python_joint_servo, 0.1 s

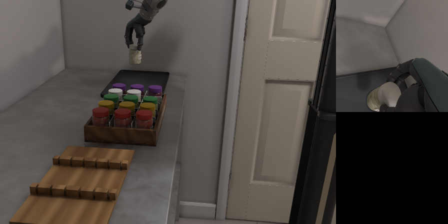R joints 86 66 -117 94 40 -58 100, 550 -418 172, 1 -1 -100, 70 -71 2, 40, tips 15 19 124, 24 73 125, 6 74 125, -10 42 56, -22 42 51. Torso joints 873. Base. Camera 316 1021 446, 6 -93 -36, -100 -8 3
arm.servo_j([1.501, 1.149, -2.048, 1.649, 0.706, -1.010, 1.746])
arm.gripper.move(0.040)
arm.move_thumb(0.015, 0.019, 0.124)
arm.move_index(0.024, 0.073, 0.125)
arm.move_middle(0.006, 0.074, 0.125)
arm.move_ring(-0.010, 0.042, 0.056)
arm.move_little(-0.022, 0.042, 0.051)
torso.move(0.873)
base.move(0.000, 0.000, 0.000)

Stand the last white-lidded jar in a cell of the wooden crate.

arm.servo_j([1.509, 1.116, -2.065, 1.783, 0.667, -1.126, 1.869])
arm.gripper.move(0.025)
arm.move_thumb(0.016, 0.033, 0.121)
arm.move_index(0.023, 0.066, 0.124)
arm.move_middle(0.006, 0.066, 0.123)
arm.move_ring(-0.010, 0.043, 0.056)
arm.move_little(-0.021, 0.041, 0.051)
